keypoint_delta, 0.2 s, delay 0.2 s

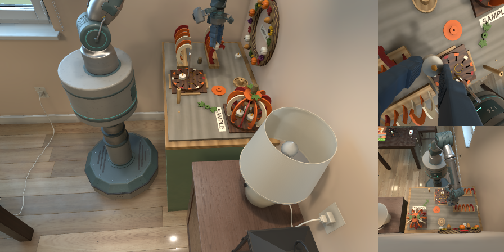R 169 711 1132, -1 98 -21, -61 -18 -77, 34. Base. Camera 1755, 5 77 63, 100 -6 0

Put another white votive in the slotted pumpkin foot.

R418480476464497472450495528 B500500500
